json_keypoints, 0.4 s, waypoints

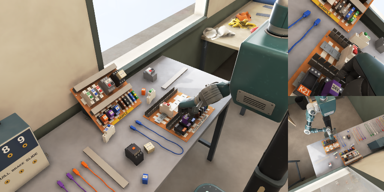R 320 -46 65, -2 -1 -100, 100 4 -2, 12, tips 15 27 124, 15 64 125, 6 45 63, -10 43 56, -22 42 51. Base. Camera -51 660 883, 51 -56 -65, -75 -66 -3
{"arm": {"points": [322.5, -44.6, 185.2, 303.6, -46.6, 65.6, 335.7, -45.5, 64.9], "thumb": [15.0, 27.3, 124.2], "index": [14.9, 64.2, 125.3], "middle": [6.4, 44.6, 62.6], "ring": [-10.0, 43.1, 55.7], "little": [-21.9, 41.8, 50.8]}, "base": [0.0, 0.0, 0.000]}

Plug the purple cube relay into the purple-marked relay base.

{"arm": {"points": [321.3, -41.0, 188.2, 307.7, -43.8, 68.6, 327.7, -43.6, 68.0], "thumb": [16.4, 50.5, 116.4], "index": [18.8, 41.5, 117.2], "middle": [6.3, 44.7, 62.7], "ring": [-10.2, 43.4, 55.5], "little": [-21.1, 41.0, 51.4]}, "base": [0.0, -0.1, 0.000]}
